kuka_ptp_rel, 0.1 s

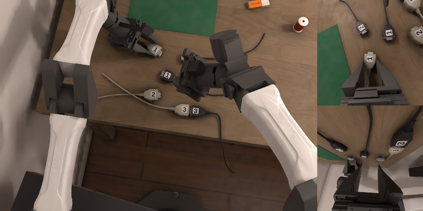R joints 38 58 53 32 55 -39, 491 128 60, 3 75 -66, -100 3 -2, 44. L joints -8 79 24 79 57 71, 581 240 16, 3 -55 -83, -98 14 -13, 31. Camera 214 112 856, 24 7 -97, 29 -96 0

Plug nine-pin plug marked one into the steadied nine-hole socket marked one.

R: PTP_REL {A1 0.65, A2 3.78, A3 -5.62, A4 0.99, A5 1.58, A6 2.59}
L: PTP_REL {A1 0.00, A2 0.08, A3 -0.16, A4 0.09, A5 0.00, A6 0.00}
L: GRIP(21.3)
